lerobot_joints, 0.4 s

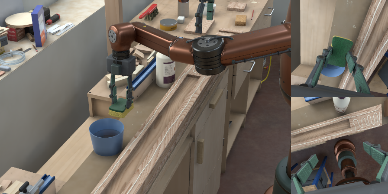R joints 99 41 -80 86 -76 88 -115, 510 -13 1258, 0 0 -100, 0 -100 0, 138. L joints 67 46 -61 64 75 -89 -61, 713 363 1072, 1 7 -100, -100 1 0, 48. Torso joints 587. Camera 1 1770 2021, 34 -79 -51, -92 -39 -2
{"right_j1.pos": 98.5, "right_j2.pos": 41.0, "right_j3.pos": -79.6, "right_j4.pos": 86.3, "right_j5.pos": -75.7, "right_j6.pos": 88.5, "right_j7.pos": -115.0, "right_grip.pos": 100, "left_j1.pos": 67.0, "left_j2.pos": 45.7, "left_j3.pos": -60.6, "left_j4.pos": 63.9, "left_j5.pos": 75.1, "left_j6.pos": -89.3, "left_j7.pos": -61.1, "left_grip.pos": 35, "t1.pos": 586.7}

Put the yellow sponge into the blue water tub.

{"right_j1.pos": 98.6, "right_j2.pos": 41.0, "right_j3.pos": -79.6, "right_j4.pos": 86.3, "right_j5.pos": -75.7, "right_j6.pos": 88.6, "right_j7.pos": -115.0, "right_grip.pos": 100, "left_j1.pos": 69.6, "left_j2.pos": 45.4, "left_j3.pos": -64.0, "left_j4.pos": 49.7, "left_j5.pos": 75.4, "left_j6.pos": -86.9, "left_j7.pos": -73.3, "left_grip.pos": 34, "t1.pos": 585.8}
